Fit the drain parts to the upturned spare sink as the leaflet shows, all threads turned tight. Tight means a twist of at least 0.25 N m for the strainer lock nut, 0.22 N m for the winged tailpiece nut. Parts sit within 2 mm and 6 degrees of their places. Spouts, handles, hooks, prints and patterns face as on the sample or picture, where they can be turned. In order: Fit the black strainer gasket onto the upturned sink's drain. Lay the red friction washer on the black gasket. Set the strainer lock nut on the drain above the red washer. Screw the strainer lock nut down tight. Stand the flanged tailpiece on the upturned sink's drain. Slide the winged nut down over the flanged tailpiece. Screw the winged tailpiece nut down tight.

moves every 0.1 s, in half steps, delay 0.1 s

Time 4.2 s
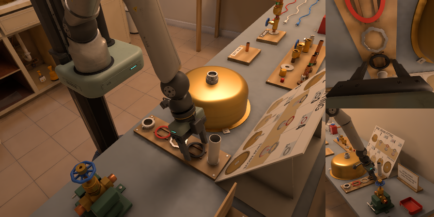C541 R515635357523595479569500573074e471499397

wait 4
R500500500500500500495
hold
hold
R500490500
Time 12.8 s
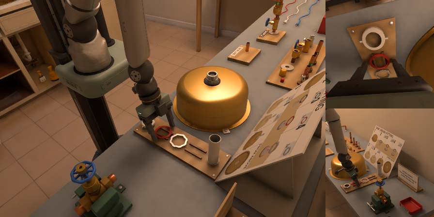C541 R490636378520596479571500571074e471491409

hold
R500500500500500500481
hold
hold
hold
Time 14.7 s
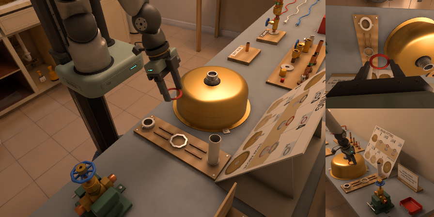C541 R505600390524596486551500586059e441473423

R581500564500484500500
R581502564500484498500
R581500564500484498500
R577500562500486498500
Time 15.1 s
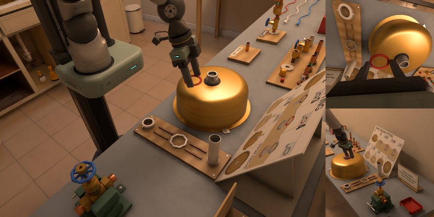C541 R523600404526596489539500592059e451475424

R568504553500488500500
R555506542500490500500
R532512525500492498500
R511516511
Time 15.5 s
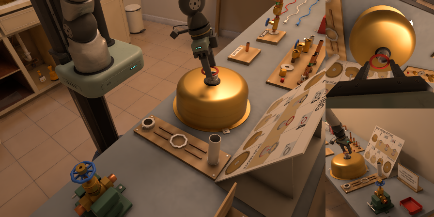C541 R536601415527596491531501595059e459478424

R502512502
hold
R500502500
hold
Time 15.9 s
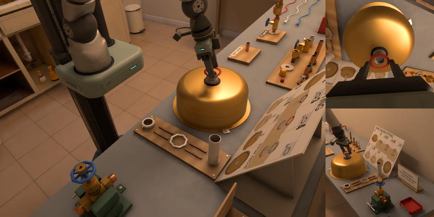C541 R537603416528596491530500595059e461479424

R500500500
hold
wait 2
R500508500
R500516500
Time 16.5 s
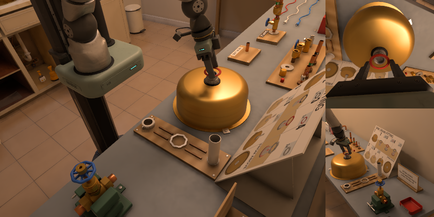C541 R537604416528596491530500595059e461479424

R500522500
R498526500
R500524502
R500520500
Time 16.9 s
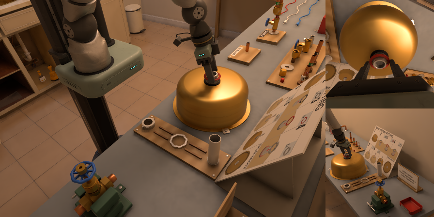C541 R537609416528596491530500595059e465481424

R500516500
R498512500
R500508500
R500504500500500500511
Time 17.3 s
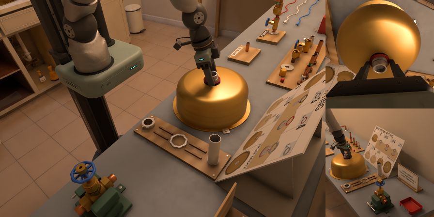C541 R537611416528596491530500595059e467482425

hold
hold
hold
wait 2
R500490500
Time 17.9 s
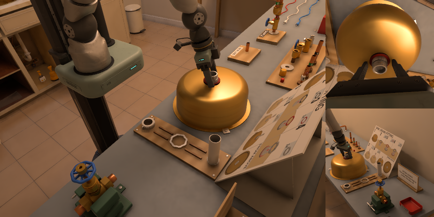C541 R537612416528596491530500595070e467482425

R500476500
R498456498
R495444492502502502500
R476450468504506504500
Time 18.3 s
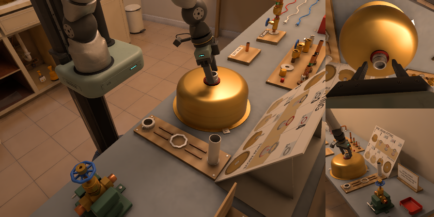C541 R537605416528596491530500595070e460479424

R458468443505510508500e450488468
R446486426507514511500
R442496419507516511500
R440502419507516511500
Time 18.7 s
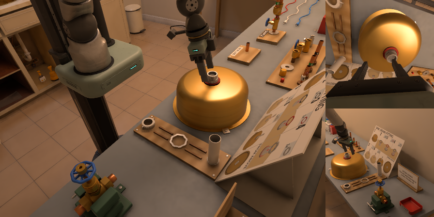C541 R527599402521598493538498592070e451477417

R440506419507516511500
R440516419507516511500
R442526423505516510500
R449544430505516512500
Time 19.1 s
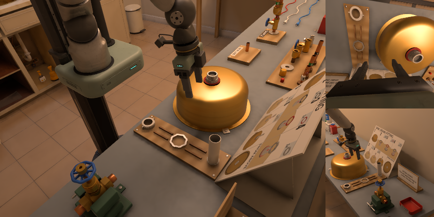C541 R514601385513599497550497587070e447479409

R455560436505516512500
R464576449503514510500
R469582461501512508500
R480578474501510508500
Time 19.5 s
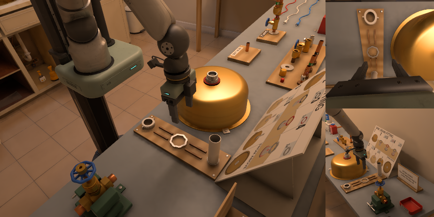C541 R505615372504600499559498581070e452488397

R487566481502508506500
R493546489e518530473
R496526494500502502500e509518485
R498512498e504508494
